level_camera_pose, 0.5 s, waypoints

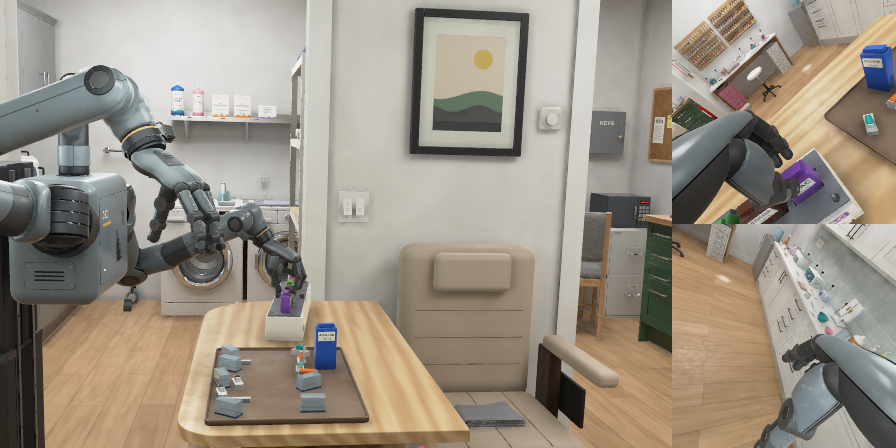R -222 164 1045, 0 100 1, 86 0 -51, 96, tips 17 -13 122, 29 106 123, 6 107 125, -18 107 121. L -123 424 1894, 5 100 -3, -100 5 7, 25, tips 17 -26 123, 25 -67 125, 6 -67 125, -13 -42 58. Base. Camera 1424, 0 13 99, 100 -3 0
R445541511500600501586500449096t500500500i500500500m500500500r500500500 L469606724505600497400505507025t500500500i500500500m500500500r500500500 B500500500

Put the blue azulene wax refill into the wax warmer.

L479598701502600495414504551034t500504500i501496500m500495500r500501508
